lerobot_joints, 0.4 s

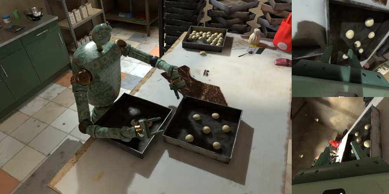R joints 45 42 -23 81 -67 39 -26, 682 -268 232, 73 69 1, 40 -41 -82, 69. L joints 75 18 -53 75 78 -96 -27, 682 101 154, 44 -21 -87, 88 -10 46, 49. Torso joints 260. Base. Camera 1061 -1047 1211, -39 65 -66, 89 46 -6
{"right_j1.pos": 44.8, "right_j2.pos": 42.1, "right_j3.pos": -23.2, "right_j4.pos": 80.9, "right_j5.pos": -67.5, "right_j6.pos": 39.4, "right_j7.pos": -25.8, "right_grip.pos": 63, "left_j1.pos": 75.2, "left_j2.pos": 18.1, "left_j3.pos": -52.5, "left_j4.pos": 74.5, "left_j5.pos": 78.1, "left_j6.pos": -96.3, "left_j7.pos": -27.3, "left_grip.pos": 45, "t1.pos": 259.7, "forward.pos": 0.0, "left.pos": 0.0, "turn_left.pos": 0.0}

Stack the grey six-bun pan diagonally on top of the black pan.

{"right_j1.pos": 69.0, "right_j2.pos": 43.4, "right_j3.pos": -55.4, "right_j4.pos": 76.6, "right_j5.pos": -110.0, "right_j6.pos": 32.6, "right_j7.pos": 19.2, "right_grip.pos": 50, "left_j1.pos": 75.7, "left_j2.pos": 22.6, "left_j3.pos": -56.3, "left_j4.pos": 72.5, "left_j5.pos": 69.3, "left_j6.pos": -85.6, "left_j7.pos": -68.6, "left_grip.pos": 45, "t1.pos": 260.2, "forward.pos": 0.1, "left.pos": -0.2, "turn_left.pos": 0.0}
